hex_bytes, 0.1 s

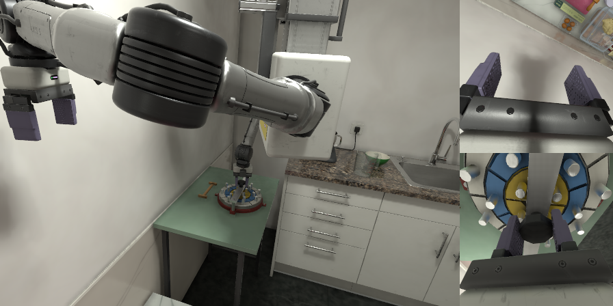R 99 645 1230, 0 100 0, 100 0 1, 42. L -327 145 466, 0 100 0, -3 0 -100, 94. Base. Camera 1572, 2 36 93, 100 -6 0

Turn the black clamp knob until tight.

8008008007FD802A80A8C800800800800800800000800800800
